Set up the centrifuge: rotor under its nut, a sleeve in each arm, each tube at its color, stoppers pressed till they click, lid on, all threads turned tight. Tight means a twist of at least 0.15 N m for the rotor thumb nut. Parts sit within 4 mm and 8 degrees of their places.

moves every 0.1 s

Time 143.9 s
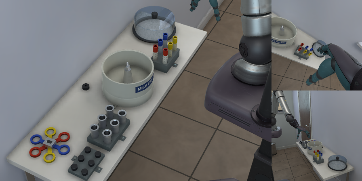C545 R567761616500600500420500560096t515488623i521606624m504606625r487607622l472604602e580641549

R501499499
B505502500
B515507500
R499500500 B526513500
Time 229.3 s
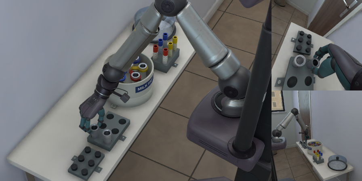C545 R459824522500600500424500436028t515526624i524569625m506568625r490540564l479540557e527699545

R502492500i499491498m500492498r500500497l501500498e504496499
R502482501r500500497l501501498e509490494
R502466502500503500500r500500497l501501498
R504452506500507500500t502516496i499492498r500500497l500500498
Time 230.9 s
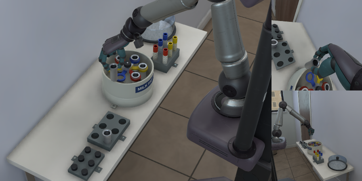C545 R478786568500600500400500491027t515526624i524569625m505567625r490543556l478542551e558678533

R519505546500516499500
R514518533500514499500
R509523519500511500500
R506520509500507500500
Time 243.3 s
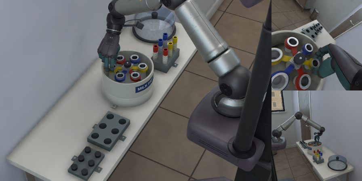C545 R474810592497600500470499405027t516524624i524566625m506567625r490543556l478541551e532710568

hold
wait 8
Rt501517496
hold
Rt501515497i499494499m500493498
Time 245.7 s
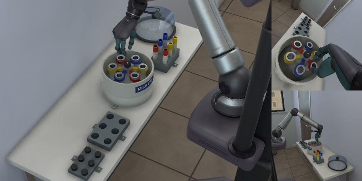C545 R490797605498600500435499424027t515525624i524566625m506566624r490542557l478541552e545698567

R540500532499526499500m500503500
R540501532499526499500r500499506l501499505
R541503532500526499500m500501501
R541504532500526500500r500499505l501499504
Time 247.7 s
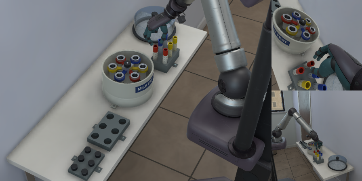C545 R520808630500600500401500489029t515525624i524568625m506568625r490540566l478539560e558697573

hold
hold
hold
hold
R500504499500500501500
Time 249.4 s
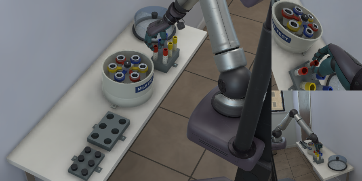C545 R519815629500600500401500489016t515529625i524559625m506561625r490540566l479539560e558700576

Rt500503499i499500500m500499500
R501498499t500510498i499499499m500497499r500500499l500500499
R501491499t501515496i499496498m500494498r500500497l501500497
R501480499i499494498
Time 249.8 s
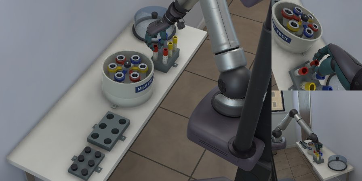C545 R519814629500600500401500489014t515531624i524559625m507561625r490540564l479539558e558700576

R501462499t501512497r500500497l501501497
R500445498t501511497r500500497e507476475
R498433495r500500497l500500498
R496428490r500500497l500500498
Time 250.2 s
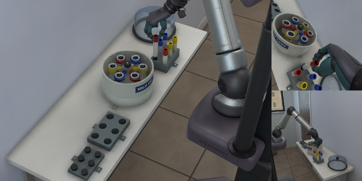C545 R519798629500600500401500489014t515531624i524559625m507561625r490540561l479540555e559694569

R491432478
R486440465r500501497l500501498
R480456450
R476472440
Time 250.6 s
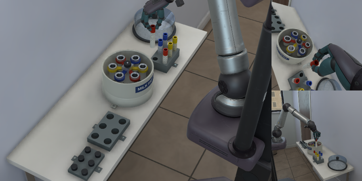C545 R515780618500600500401500489014t515531624i524559625m507560625r490541558l479541553e562684554

R472485433m499493497r499501498l500501498
R471491430
R471494429
R472496431
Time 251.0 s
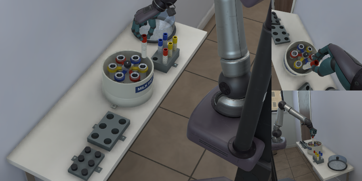C545 R505777597500600500401500489013t515531624i524559625m506560625r490542556l478542551e565678539

R475501437
R478506446
R485510462
R491512477
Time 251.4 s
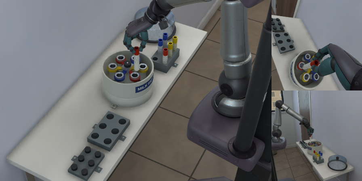C545 R498779581500600500401500489013t515531624i524559625m506560625r490542556l478542551e568675531

R497509489
hold
hold
R501500499
hold
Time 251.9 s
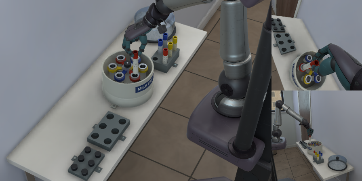C545 R498781579500600500401500489013t515531624i524559625m506560625r490542556l478542551e568675531

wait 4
R502500501
hold
hold
R501499500
hold
hold
R500501499
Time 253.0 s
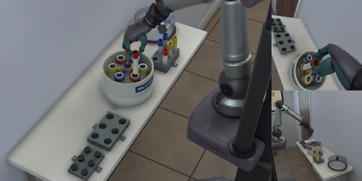C545 R498781579500600500401500489013t515531624i524559625m506560625r490542556l478542551e568675531

R499503499500500501500
R499504499
R500504499
R501505499
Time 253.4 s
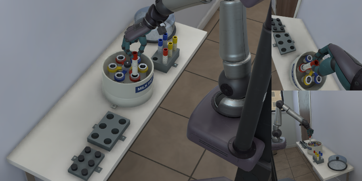C545 R497782579499600500401499489013t515531624i524559625m506560625r490542556l478542551e567676532

R501508499
R501515500e496503511
R501523500
R502533501
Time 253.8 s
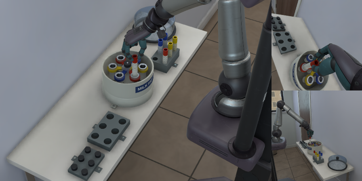C545 R497787579499600500401499489013t515531624i524559625m506560625r490542556l478542551e566676534

R502541500
R502538500
R503530500
R502517500
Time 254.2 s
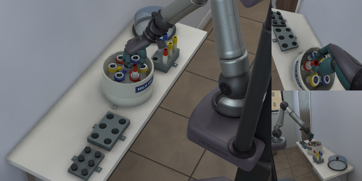C545 R497799579499600500401499489013t515531624i524559625m506560625r490542556l478542551e561679542

R502508500
Rt500510497i499495498r500501500
hold
hold
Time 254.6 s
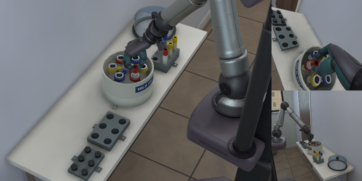C545 R498800579499600500401499489013t515531624i524558625m506560625r490542556l478542551e560680543

R501499500t500508498i500497499m500495498
R501497500t500503500i500499500m500498500
R501490500500501500500t500499500i500501500m500501500
R503481501500502500500t500497500i500503500m500503500
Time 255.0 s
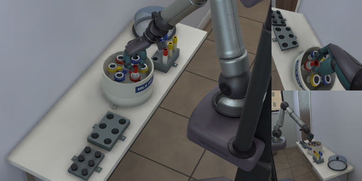C545 R498799579499600500401499489016t515529625i524560625m506561625r490543556l478542551e560680543

R507471507500504500500t500495500i500507500m500506500r500499500
R512467515500506500500t500494500i500508500m500508500r500500503l500499501
R522478528500507500500t500497500m500505500r500499504l501498505
R530493540500508500500r500499507l500499504
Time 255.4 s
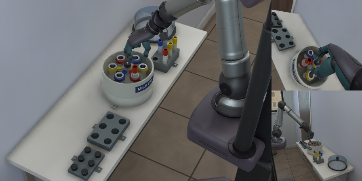C545 R501790584499600500400499495029t514524625i524568625m506569625r490542560l478540554e565677537

R538508550500509500500t501501500l500499503
R541515555500510500500r500499505l501498503
R543518557500510500500t500501500r500500502l501499503
R544519557500510499500r500500502
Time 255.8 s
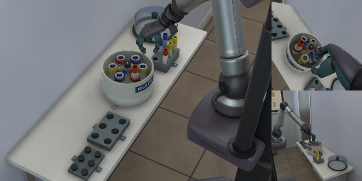C545 R514795601499600500400499506028t515525625i524568625m506569625r490541565l479538558e563680545

R544519557500510499500r500500501l500500501e499516539
R544520556500510499500l500500501
R538522549500509500500l500500501
R532524540501508500500
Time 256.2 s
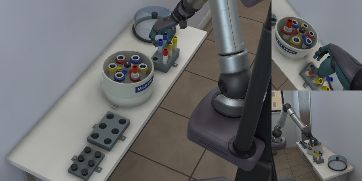C545 R526801618500600499401500516028t515525625i524568625m506569625r490540566l478539559e563685557

R521523526501506500500
R513519515
R506512506500502500500
hold
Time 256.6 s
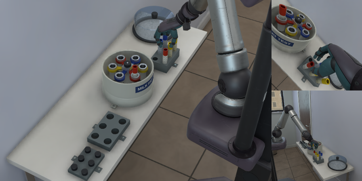C545 R531807624500600499402500520028t515525625i524568625m506569625r490540566l478539559e563689564

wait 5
R500499499
hold
hold
R500504499
R500508499
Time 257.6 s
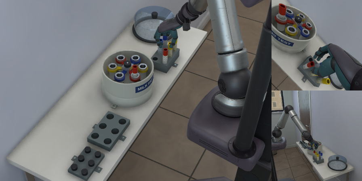C545 R530807624500600499402500520028t515525625i524568625m506569625r490540566l478539559e563689565

R500514499
R500516499
R500515499
R500512499t500506500i500496500m500495500
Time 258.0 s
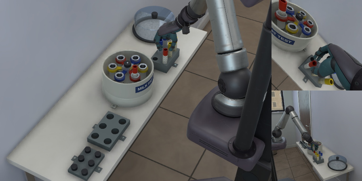C545 R530812624500600499402500520028t515525625i524568625m506569625r490540566l478539559e562692567

R500508499
R501506499501500500500t500505500i500496500m500495500
R501504499t500505500i500496500m500495500
Rt500505500i500496500m500495500
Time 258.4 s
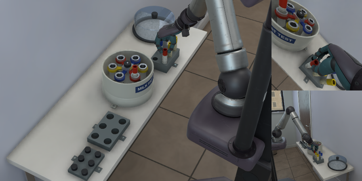C545 R530815624500600500402500520017t515532625i524563625m506562625r490540566l478539559e562693569

Rt500500499i500495500m500499500
Rt500505499i499499500m500498499
Rt501512497i499497499m500496498r500500498l501501499
Rt502517495i499495498m500494497r500500497l501501497
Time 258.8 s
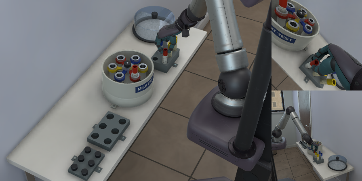C545 R530815624500600500402500520014t515533625i524562626m506561625r490540565l479539559e562693569

R501499499t502518494i499493497m500492496r500500497
R501492499t502516494r500500497l501500498
R501482499i498492497r500500497l500500498
R500465499l500500498
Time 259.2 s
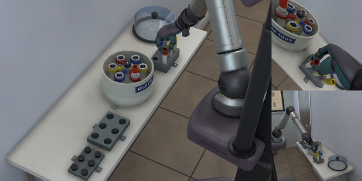C545 R530813624500600500402500520012t516534624i524562625m507561625r490540562l479539555e562692568

R499449499500499500500t501515495r500500497l500500498
R495438497500497500500t500513496i499494498m499493497l500501498
R489433495500495500500t500510497i499495499m499494498r500501497l500501498e507477462
R478436491500494500500l500501498e506480464
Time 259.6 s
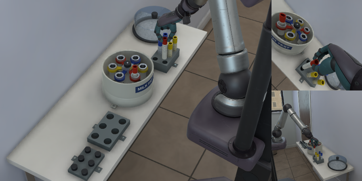C545 R529796623500600500402500518013t515534624i524562625m506561625r490541558l479540553e563685557

R466442487500494500500m500494498r500501498
R453454482499493500500i499494498l500501499
R445466478499493500500
R439478476500493500500r500501499
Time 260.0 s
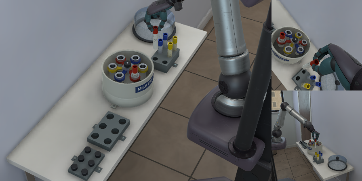C545 R516781619500600500401500511013t515534624i524562625m506561625r490541557l478541551e563681548

R436486475500494500500
R434493475500494500500
R435497475500494500500
R442502477500494501500
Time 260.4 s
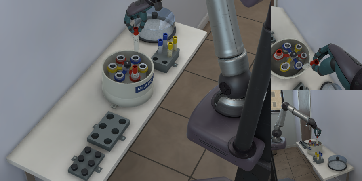C545 R496777611500600500400500504013t515534624i524562625m506561625r490542556l478542551e558681546

R451505480500494501500
R466509486
R479510492
R490508496
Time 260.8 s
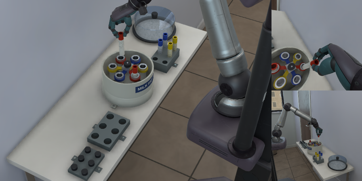C545 R483780606500600500400500499013t515534624i524562625m506561625r490542556l478542551e552684546

hold
hold
hold
hold
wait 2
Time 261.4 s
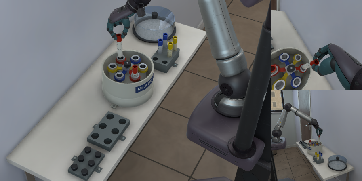C545 R481781606500600500400500499013t515534624i524562625m506561625r490542556l478542551e551684547

R502499500500499500500t499510497r499501500
hold
hold
hold
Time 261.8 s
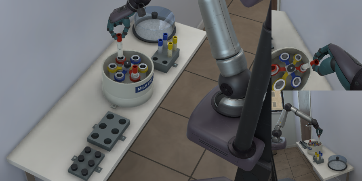C545 R482781606500600500400500498013t514534624i524561625m506561625r490543556l478542551e551684547

R503501500501500501500
R505503501502501503500
R505504501
R504504500
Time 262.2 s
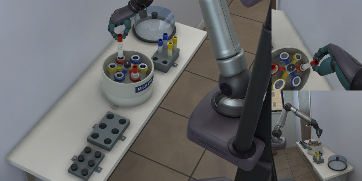C545 R483782606498600501400498499013t514534624i524561625m506561625r490543556l478542551e552684547

R502505500
R501507499
R501514499e499505509
R501522499
